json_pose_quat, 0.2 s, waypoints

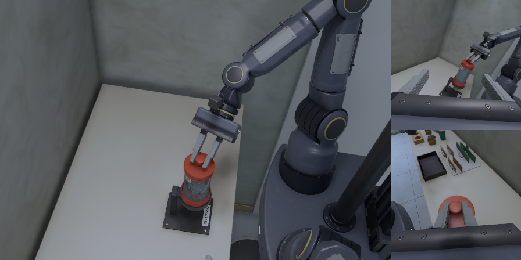R 366 0 1075, 28 73 -63, 93 -36 1, 24. L 370 298 1115, 30 -95 -7, -91 -30 28, 110. Base. Camera 353 633 1968, 3 -63 -78, -99 -14 7
{"right": {"position": [0.366, 0.000, 1.075], "rotation": [0.243, -0.742, -0.513, -0.357], "gripper": 0.024}, "left": {"position": [0.370, 0.298, 1.115], "rotation": [0.479, 0.644, -0.345, 0.486], "gripper": 0.110}, "base": [0.000, 0.000, 0.000]}

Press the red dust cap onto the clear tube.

{"right": {"position": [0.365, 0.001, 1.063], "rotation": [0.238, -0.747, -0.516, -0.344], "gripper": 0.000}, "left": {"rotation": [0.479, 0.645, -0.345, 0.486]}}
